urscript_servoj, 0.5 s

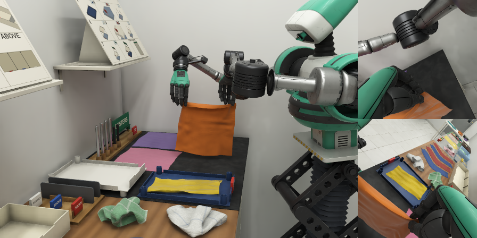R joints 58 50 -24 89 97 -104 -55, 484 -278 250, 0 -1 -100, 7 100 -1, 0, tips 17 36 123, 21 50 125, 4 45 125, -12 47 122, -27 49 109. L joints 100 -3 -84 95 92 -58 6, 285 -256 253, -1 -1 -100, 6 100 -1, 0, tips 17 -50 124, 21 -65 125, 4 -59 126, -13 -56 122, -27 -58 110. Torso joints 268. Base. Camera 582 1177 556, -5 -97 -25, -100 5 0
servoj([1.0043, 0.8808, -0.4189, 1.5526, 1.6917, -1.8107, -0.9672]) # right
rq_move(255) # right
set_thumb([0.017, 0.036, 0.123]) # right
set_index([0.021, 0.050, 0.125]) # right
set_middle([0.004, 0.045, 0.125]) # right
set_ring([-0.012, 0.047, 0.122]) # right
set_little([-0.027, 0.049, 0.109]) # right
servoj([1.7482, -0.0495, -1.4660, 1.6612, 1.6014, -1.0072, 0.1062]) # left
rq_move(255) # left
set_thumb([0.017, -0.050, 0.124]) # left
set_index([0.021, -0.065, 0.125]) # left
set_middle([0.004, -0.059, 0.126]) # left
set_ring([-0.013, -0.056, 0.122]) # left
set_little([-0.027, -0.058, 0.110]) # left
set_torso([0.268])
set_base([0.000, 0.000, 0.0000])

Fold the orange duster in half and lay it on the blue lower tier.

servoj([1.1846, 0.7500, -0.5692, 1.4808, 1.6486, -1.7734, -0.8685]) # right
set_thumb([0.016, 0.046, 0.120]) # right
set_index([0.020, 0.039, 0.121]) # right
set_middle([0.004, 0.042, 0.123]) # right
set_ring([-0.013, 0.047, 0.122]) # right
servoj([1.7327, 0.1553, -1.3963, 1.7771, 1.6815, -1.0846, -0.0013]) # left
set_thumb([0.016, -0.063, 0.119]) # left
set_index([0.020, -0.056, 0.123]) # left
set_middle([0.004, -0.054, 0.123]) # left
